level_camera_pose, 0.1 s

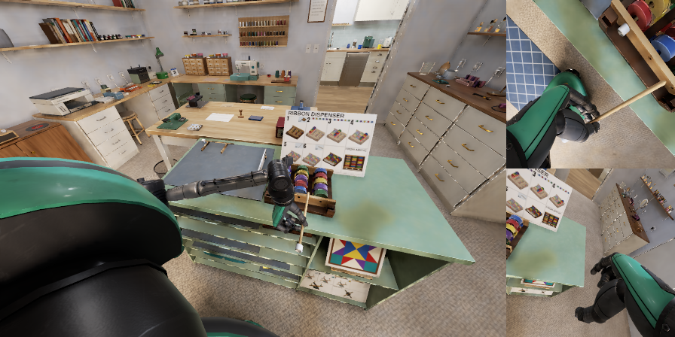R 470 209 166, -1 100 -1, 58 1 82, 46, tips 15 5 124, 15 89 126, 7 44 74, -10 40 66, -22 39 60. L 137 481 294, 73 64 -24, 61 -77 -22, 5, tips 15 -35 125, 24 -54 126, 6 -55 125, -10 -41 62, -22 -40 56. Base. Head 36 38. Camera 595, -2 64 77, 100 3 0
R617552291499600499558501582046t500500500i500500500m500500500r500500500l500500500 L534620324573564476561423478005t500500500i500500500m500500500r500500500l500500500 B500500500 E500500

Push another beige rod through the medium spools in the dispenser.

R616552292499600499558501582047i500501500m500500499 L533620324573564476560423479000t500494498i499503499m500502499 B501499502
